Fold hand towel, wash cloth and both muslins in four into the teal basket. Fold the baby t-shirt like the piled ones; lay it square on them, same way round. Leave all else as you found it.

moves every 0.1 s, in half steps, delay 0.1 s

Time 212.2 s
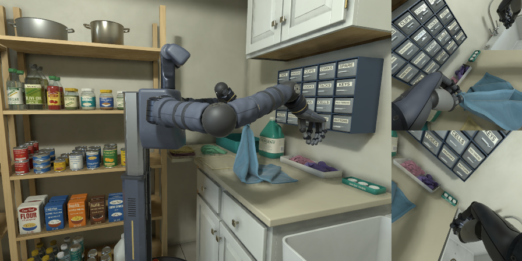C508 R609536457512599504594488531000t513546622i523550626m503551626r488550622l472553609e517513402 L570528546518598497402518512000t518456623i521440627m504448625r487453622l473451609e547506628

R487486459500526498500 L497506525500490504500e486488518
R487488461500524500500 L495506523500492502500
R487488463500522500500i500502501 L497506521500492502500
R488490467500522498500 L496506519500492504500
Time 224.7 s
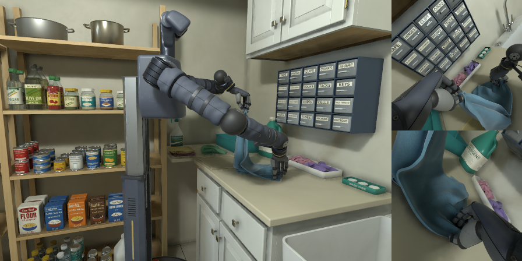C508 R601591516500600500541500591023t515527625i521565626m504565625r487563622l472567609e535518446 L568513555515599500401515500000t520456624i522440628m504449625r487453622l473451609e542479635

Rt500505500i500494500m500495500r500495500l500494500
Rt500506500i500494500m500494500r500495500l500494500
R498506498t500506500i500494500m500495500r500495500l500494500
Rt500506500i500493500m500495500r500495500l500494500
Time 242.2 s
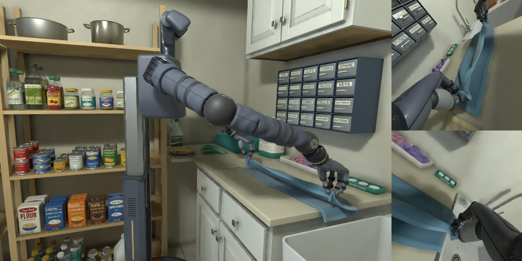C508 R622577440514599504596485525000t513538625i521552626m503552626r487547622l473549610e519507412 L574577551516599493412517544000t521455623i519440627m504451624r487453622l473451609e535498638

R498524500499498504500 L498526500
R502526502499500504500 L500526502
R504526501499500506500 L500528502
R506526501499500506500 L502528502
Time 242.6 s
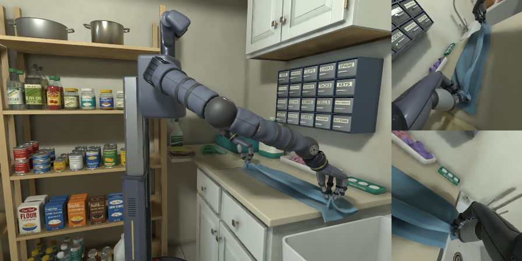C508 R621582440512599503596488526000t513538625i521552626m503552626r487547622l473549610e520509414 L573582551516598493412517545000t521455623i519440627m504451624r487453622l473451609e534502637

R508524501499500504500 L502526502
R506516501 L502516502
L502508502
hold
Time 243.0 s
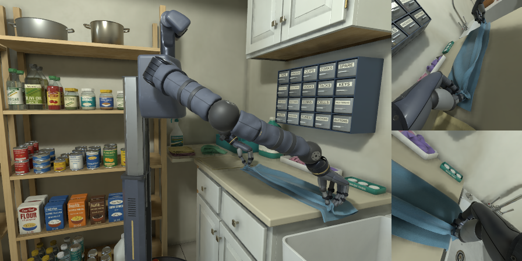C508 R622587440508600503596491526000t513538625i521552626m503552626r487547622l473549610e523511419 L574587551516598493413518545000t521455623i519440627m504451624r487453622l473451609e534504636

hold
hold
hold
R498500498 L500502502
R496500499t505530486i498484493m501494496r500503500l499503500 L498502502t498479489i501521491m500502498r500497500l499497500
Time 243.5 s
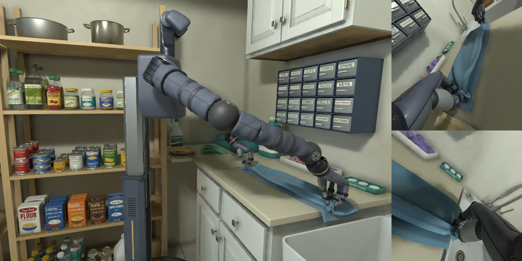C508 R622587440508600503596491526000t513538625i521552626m503552626r487547622l473549610e523512419 L574587551516598492413518545000t521455623i519440627m504451624r487453622l473451609e534505636

R496502499t503511495i500499499m501505499r500511501l498508501 Lt496498497i502507496m500491501r500490500l498489501
R496502499t501491499i500514500m501515499r499519500l499520500 L498504502t495517501i502494498m500483502r499481500l499483501
R494502499t500485499i497518500r500515500 L496504502t494522502i502492498m500485501r500481500l500482500
R494500497t501482500i498517499m500514499r501507499l501510499 L496502500t494523502i501491499m500484501r501488500l501489499
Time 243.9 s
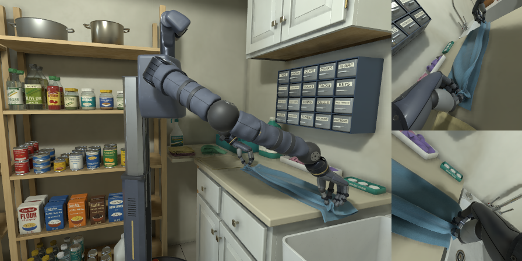C508 R622587440508600503596491526003t514539624i523556626m504558625r487558622l471558610e522511418 L573587551516598493412518545002t520457622i520437626m504443624r487443622l471440610e534505636

R494500499t500490500i498509499m500506500r501507500l501507499 Lt498511501i501493500m500492501r501494500l501494499
Rt500497500i499502499r500505500 L498500498t499503500m500496501l501497499
R498500500l500503500 Lt500499500
Rt500501500i500499500 Ll500499500
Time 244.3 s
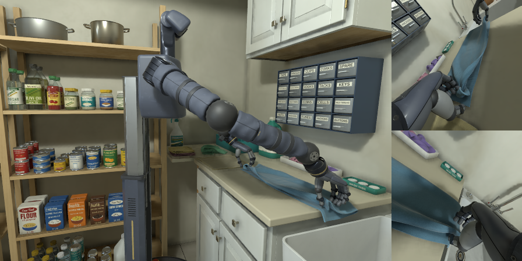C508 R620588439508600503596491526033t515523624i521571625m504570625r488569622l472571609e522511417 L573588551516598493412517545033t515478624i521429625m504430625r488430622l472429609e533505636

L500500500
hold
R498500500 L498500500i500501500
R485498496499500506500e497486488 L487496508503500506500e502488504
R471496492495500511500 L477490513503500510500e503478508
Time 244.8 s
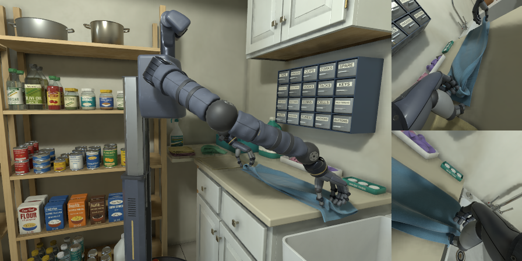C508 R620588439508600503596492526032t515524624i521570625m504570625r487570622l472572609e521511417 L572588552515599493412517545032t515477624i521428625m504430626r488430622l472428609e533505636

R468490490495500511500 L481486510505500511500i500502500
R471486492497500508500 L489480505505502511500
R475476493499504506500 L498472500505504509500i499502500
R477466497500506502500 L507462493503506508500
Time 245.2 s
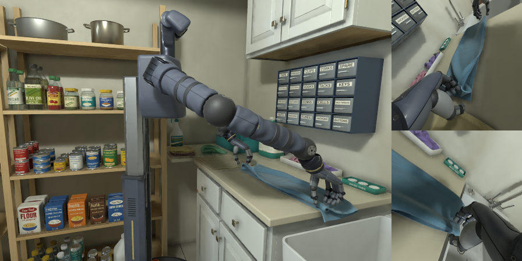C508 R613585437501600500597500526032t515524624i521570625m504570625r487570622l472572609e519507412 L568584554507600496412508546032t515477624i521430625m504430626r488430622l472428609e534500638

R482454500500508500500 L512454486503506506500
R482446502500508500500 L516448484503506506500
R480442504500508502500 L518448482503508506500
R476444505500508502500 L520452479505508505500e526456485
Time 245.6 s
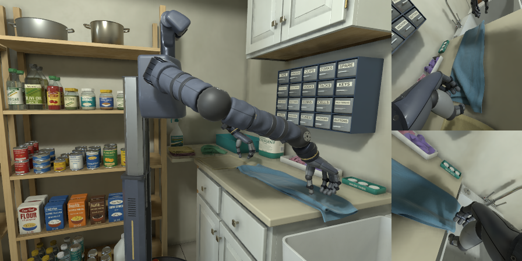C508 R609575437500600499598500520032t515524624i521570625m504570625r487570622l472572609e515503406 L571574551503600498414503551031t515477624i520431625m504430626r488430622l472428609e538493637

R475450507500508500500 L520460479502510504500e524462481
R473456507500508500500 L520468479502512502500e520466483
R471458510500510500500 L520470481500514502500
R467460512500510500500 L522472479500516500500
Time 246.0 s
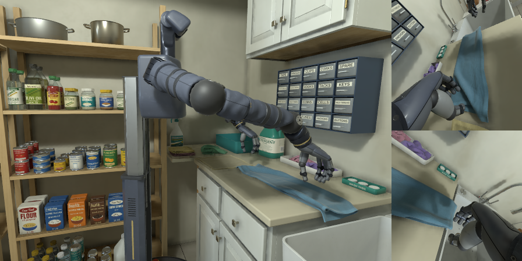C508 R603564439500600499599500514032t515524624i521570625m504570625r487570622l472572609e510498401 L575566547500600500418500558031t515477624i520431625m504430626r488430622l472428609e542485634

R466462514500508502500 L522474479500516500500
R466462516500508502500 L521476477500514500500
R464464519500508500500 L523478477500514500500
R462468521500508500500 L523480477500514500500
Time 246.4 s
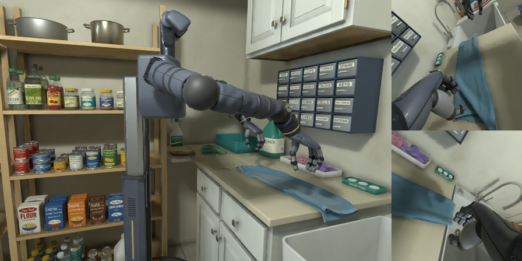C508 R596556442500600499600500507032t515524624i521570625m504570625r487570622l472572609e505495397 L580560542500600500425500566031t515477624i520431625m504430626r488430622l472428609e546479630

R462472521500508502500 L523482477500514500500
R463474523500508502500e489484491 L521486477500514500500
R465476523500508500500 L521490477500512500500
R467478522500508500500 L521492477500512500500
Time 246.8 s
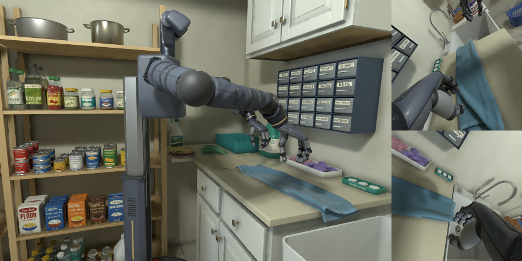C508 R588550447500600499600500501032t515524624i521570625m504570625r487570622l472572609e502493395 L585557537500600500433500574031t515477624i520431625m504430626r488430622l472428609e549474625

R466482520500506500500 L520496479500512500500
R470484518500504500500 L518496482500510500500
R483490512500504502500
R495496505 L504498498
